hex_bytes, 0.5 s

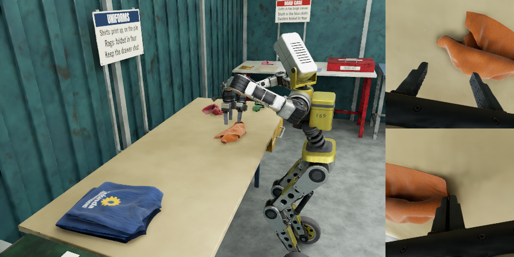R 281 765 2003, -17 91 -39, 36 42 83, 3. L 180 654 1733, 0 100 0, 43 0 90, 73. Base. Camera 1620, -2 37 93, 100 5 0

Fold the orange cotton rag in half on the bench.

800800800800800800F37A0A8F8A418047F5B9789A800800800
